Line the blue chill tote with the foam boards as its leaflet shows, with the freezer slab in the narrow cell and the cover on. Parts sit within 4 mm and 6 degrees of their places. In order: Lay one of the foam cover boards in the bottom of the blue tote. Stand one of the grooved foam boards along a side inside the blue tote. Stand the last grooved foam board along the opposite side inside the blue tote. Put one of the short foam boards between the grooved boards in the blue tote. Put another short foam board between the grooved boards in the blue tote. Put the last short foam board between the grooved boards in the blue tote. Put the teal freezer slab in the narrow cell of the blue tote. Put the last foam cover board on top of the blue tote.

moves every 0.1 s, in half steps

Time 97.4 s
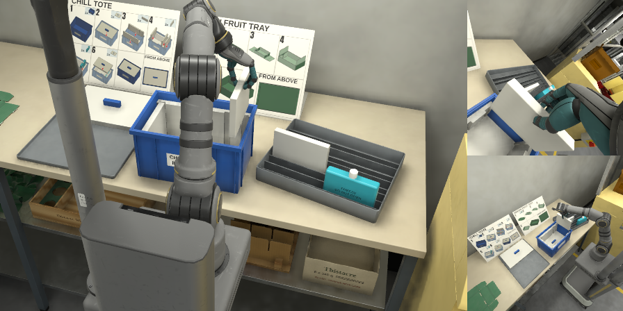C540 R508687543499600502598502481013t514528604i519554604m504554603e488637466

R503548499
R502546501
R502540501
R502536501
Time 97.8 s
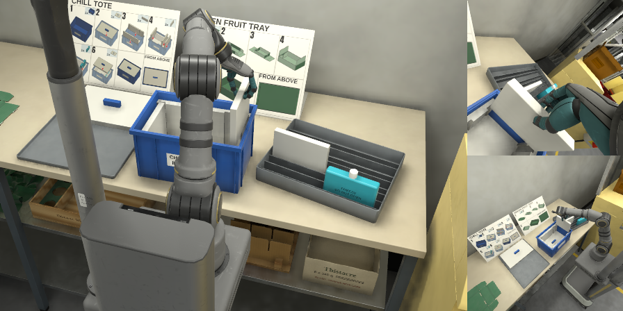C540 R508695543500600503598501481013t514528604i519554604m504554603e488637466

R502538501e509504505
R503546499
R503560499
R503570499
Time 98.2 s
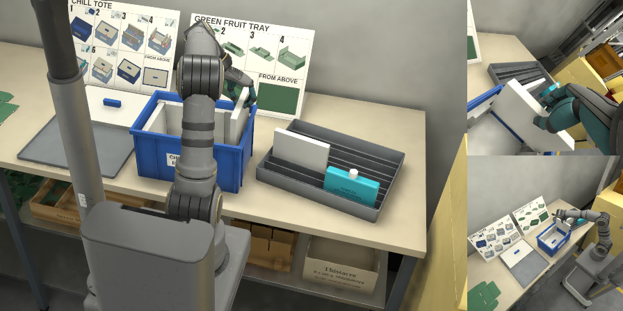C540 R508703543500600503598501481012t514528604i519554604m504554603e489638468

R503572499
R503564499
R504546500
R505532499
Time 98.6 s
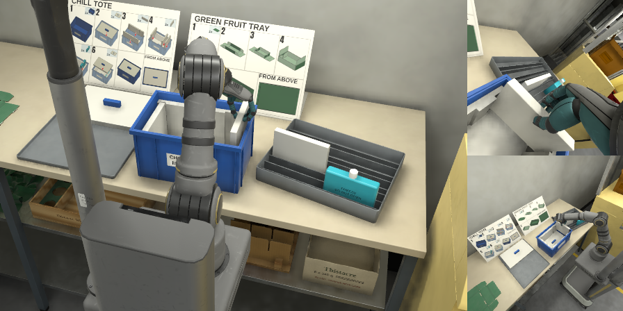C540 R509713543500600503598501481013t514528604i519554604m504554603e489639470

hold
hold
hold
hold
Rt500501500i500505500m500505500
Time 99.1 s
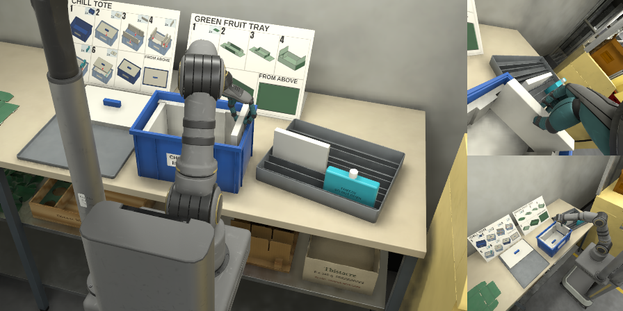C540 R509715543500600503598501481013t514528604i519554604m504554603e489640471

Rt501500500i500507500
Rt500501500i500511502m500509502
Rt500501500i500511501m501510503
Ri500511501m501510502
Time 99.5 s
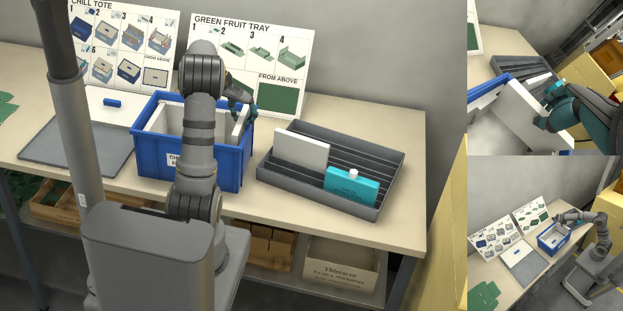C540 R509715543500600503598501481023t514528605i519565606m504563605e489640471

Ri500511500m500511502
Rt500501500i500511500m500511501
Ri501511499m500511501
Ri501511498m500511500
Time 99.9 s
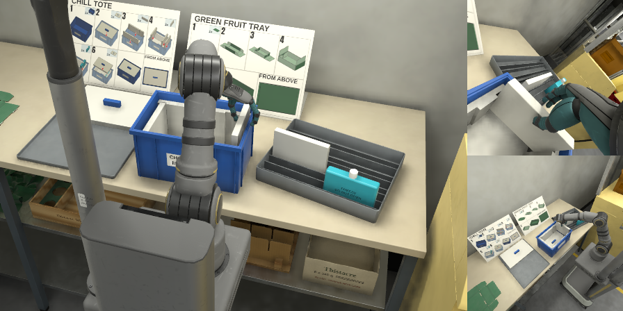C540 R509714543500600503598501481036t514528605i519578606m504576607e489640471

Ri501511497m500510499
Ri501509498m500509498
Rm500508498
Ri500503499m500508497
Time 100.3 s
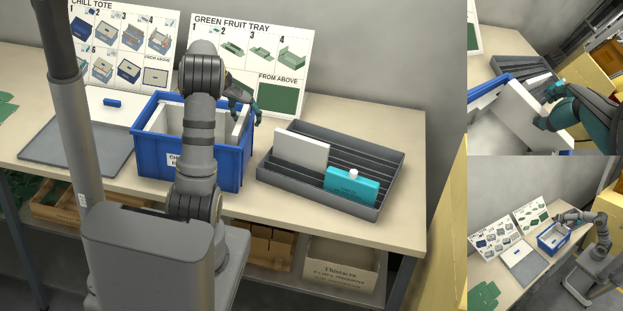C540 R509715543500600503598501481048t514528605i520590603m504587606e489640471

Ri500503499m500508497
R502504501i500503499m500507497
R502510501
R502522501i500502499
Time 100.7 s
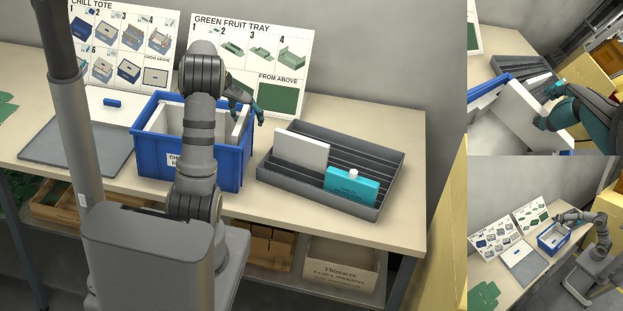C540 R509715543500600503598501481054t514528605i520593602m504596602e489640471

R503532499m500501500
R503540499
R503542499
R503542499
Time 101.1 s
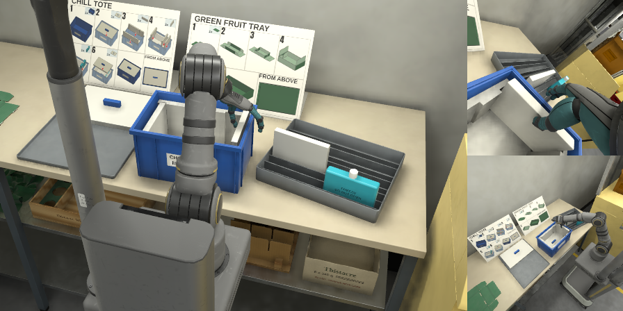C540 R509721543499600503598501481055t514528605i520594601m504597602e489641473

R503536499i500499500
R503530499t500501499i500499501
R503520499
R503514499
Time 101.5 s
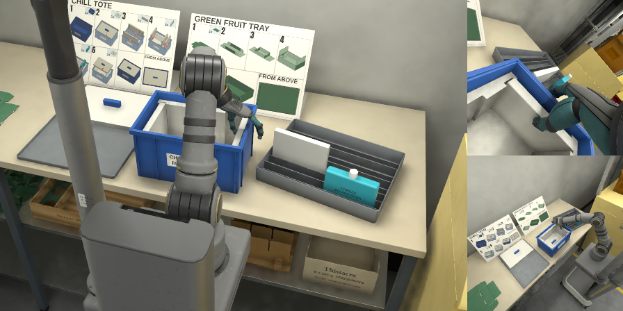C540 R509726543500600503598501481056t514527605i520594602m504597602e490642475

Ri500502499
Ri500502499
hold
hold
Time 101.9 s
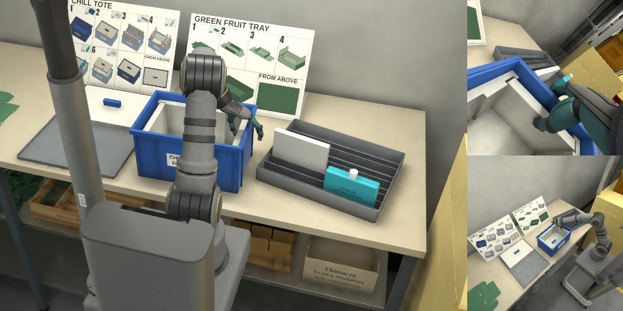C540 R509727543500600503598501481057t514527604i520595601m504597602e490642475

R500496500t499495500i498483504m499487503
R497484501i498478504m499481503
R499448502i498479503
R504412500500498500500t499497500i499486500m500487500
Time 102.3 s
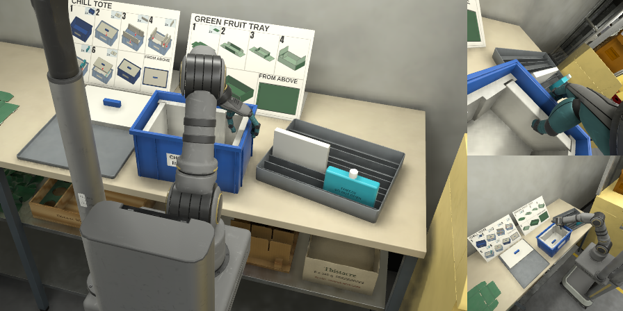C540 R509723543499600503598501481041t513522604i518574605m503579605e489642475

R519396500500486500500i499488500m500488500
R538402500500472500500t500497500i499500500m500488500
R558432500498452499500t500494500i500499500
R576464502498438499500t500500499i500497500m500501500
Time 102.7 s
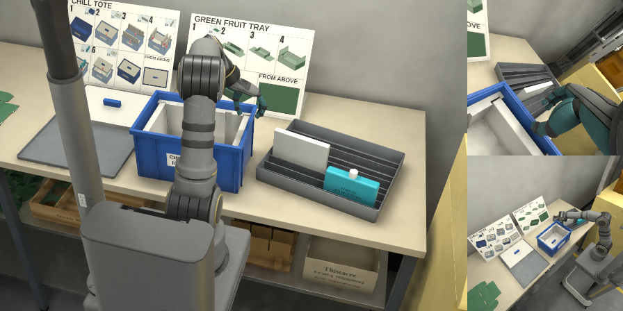C540 R515708543499600502600501499037t513518604i517569605m503567605e490638466

R587488504498428499500t500496500i500498500m500498500
R591496504498424499500i500495500m500496500
R592498502498424499500t500504500m500496500
R591498501501424498500t501513498i500492499m500496499
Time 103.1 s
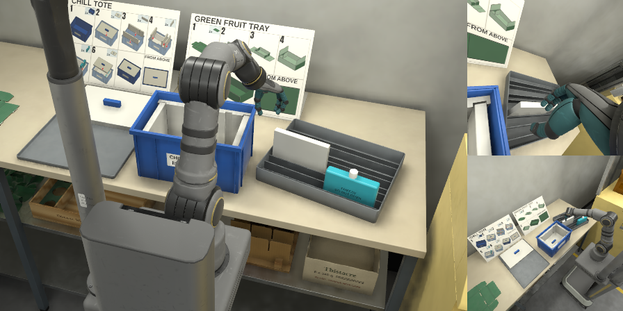C540 R529708544498600500592501540033t513519604i517564605m503565605e492635459

R591500501501424498500t500498500i500499500m500499500
R592500502501422498500m500499500
R592502502499422497500
R591510504501426498500
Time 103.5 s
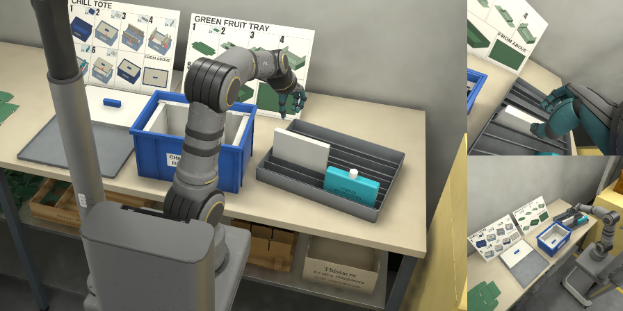C540 R544708544499600499566502575034t513516604i517563605m503563605e495635457

R575542504502440497500
R555576503502456497500
R529588502
R513578501
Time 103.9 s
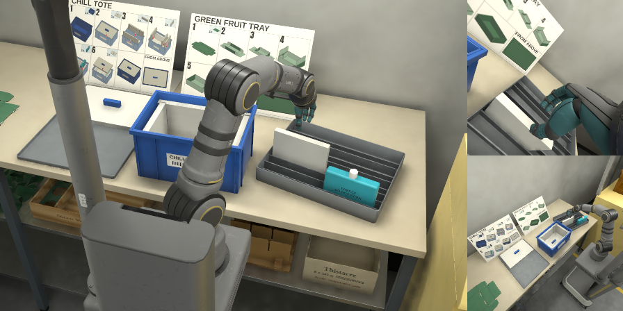C540 R552719545500600500547500589035t513516604i517563605m503563605e504638460

R504550500
hold
hold
hold
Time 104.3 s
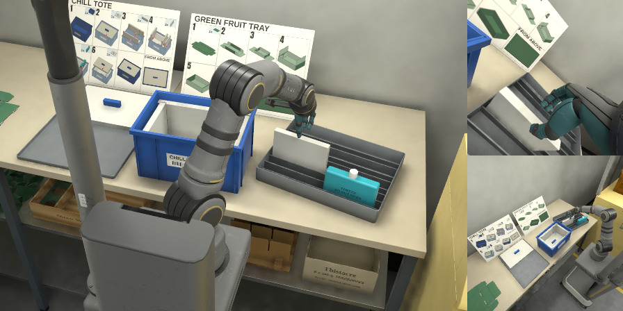C540 R553724545500600500546500589035t513516604i517563605m503563605e507639462

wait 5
R500500500
hold
hold
R498514499500498500500
R498530499
R500542500502498501500
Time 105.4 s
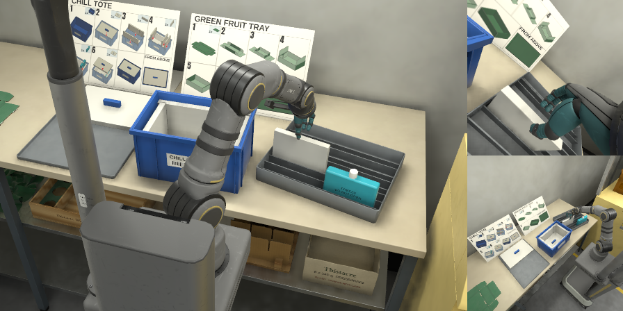C540 R552726545500600500545500589035t513516604i517563605m503563605e507640462

R500540500
R500528500
R500516500
hold
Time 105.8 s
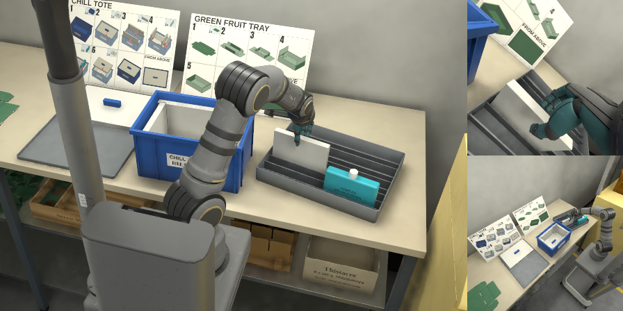C540 R552731545500600501545500589035t513516604i517563605m503563605e509641464

hold
hold
hold
Rt501509501i501495501m500495502
Rt501512500i501490498m500490497
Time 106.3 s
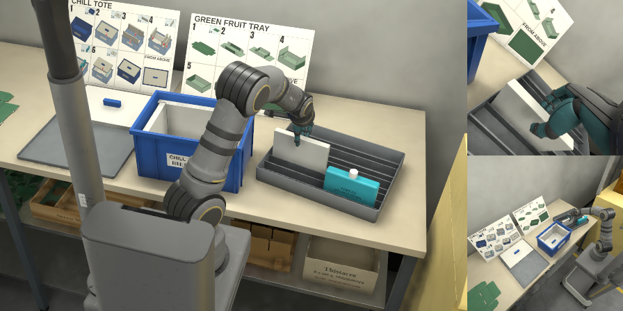C540 R552731545500600501545500589030t513519605i518561606m503561606e510641464

Rt502515498i501490498m500490497
Rt502517496i500490497m500490496
Rt502517496i500490497m500491496
Rt502517495m500491496
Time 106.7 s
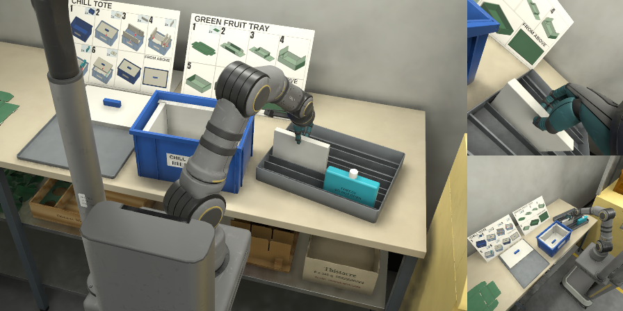C540 R552731545500600501545500589013t514528604i519554604m503553603e510641464

Rt501517494i500490496m500491495
Rt500518494
Rm501491496
Rt501519493
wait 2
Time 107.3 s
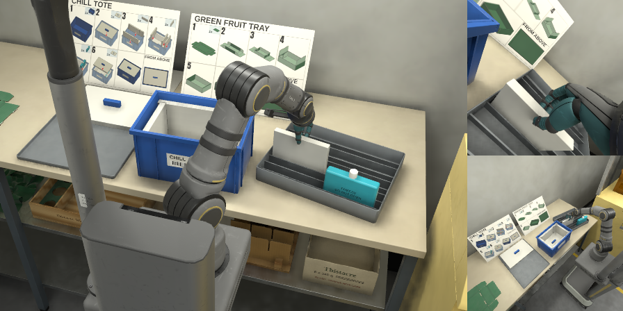C540 R552731545500600500545500589013t514528605i520553603m504553602e510641464

R502488501
R502474501
R502450501
R500430500
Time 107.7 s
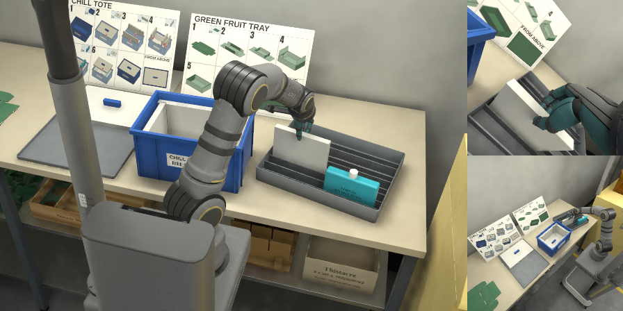C540 R552726545500600501545500589013t514528605i520553603m504553602e508640463

R500400500
R500376500
R500360500
R500354500
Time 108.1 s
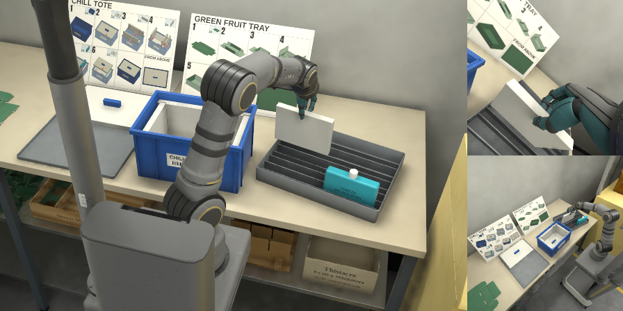C540 R552707545500600501545499589012t514528605i520553603m504553602e503637458

R500352500
R495356501499504502500
R471378501499520502500
R442408502496538502500
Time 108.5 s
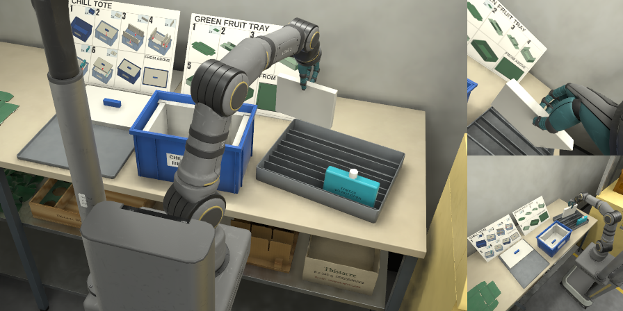C540 R550684545499600500550500587012t514527605i520553603m504553602e499635455

R416444503496556502500
R401474505497566501500
R394494506499572502500
R392500505499574502500
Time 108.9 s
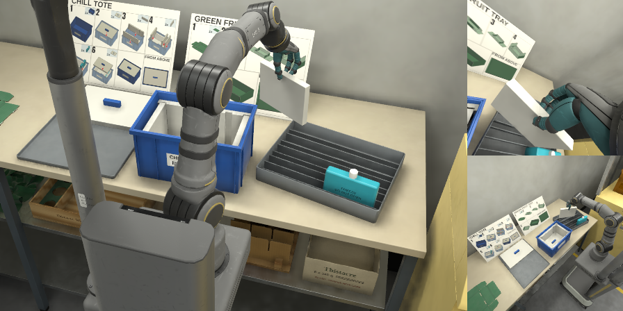C540 R534680545498600499577502563012t514527605i520553603m504553602e492634452

R392502505499576502500
R390502503499576502500
R389504505500576504500
R389504505500576504500
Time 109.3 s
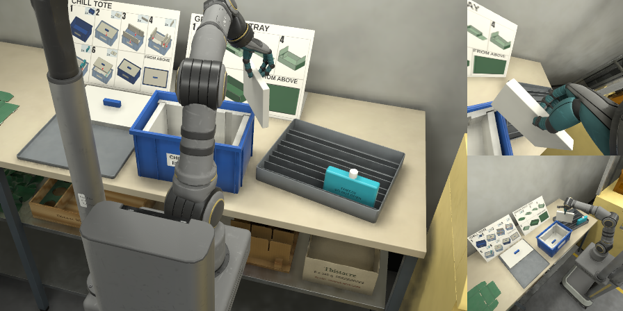C540 R515680545496600500597504525012t514527605i520553603m504553602e490634456

R389506505500576504500e505524573
R395508504498572503500
R414518504498560503500
R438528502498542503500
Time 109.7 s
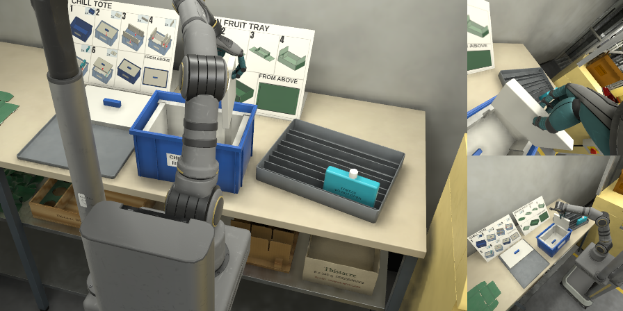C540 R499682546495600502599505487012t514527605i520553603m504553602e490638468

R465526500499524502500
hold
hold
hold
hold
